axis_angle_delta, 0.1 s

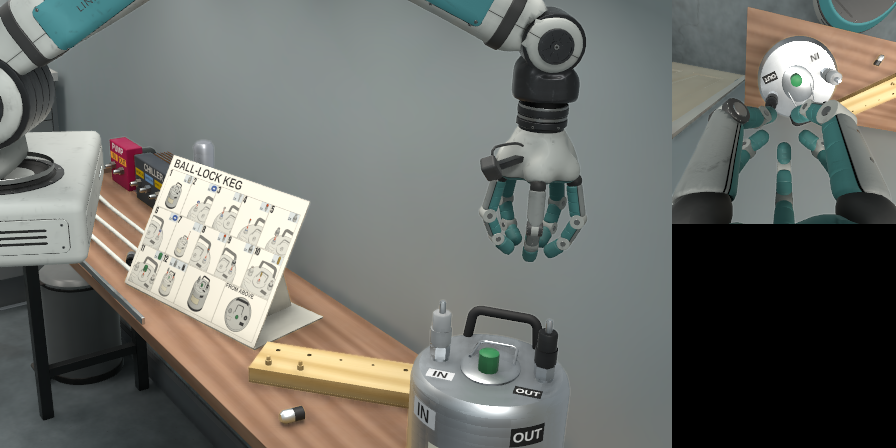R 707 -139 428, 0 0 -100, 32 95 0, 38, tips 0 -27 146, 26 -8 146, 16 22 146, -15 22 146, -26 -9 146. Base. Camera 277 -1138 859, 17 92 -36, 98 -17 2

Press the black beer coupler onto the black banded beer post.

done
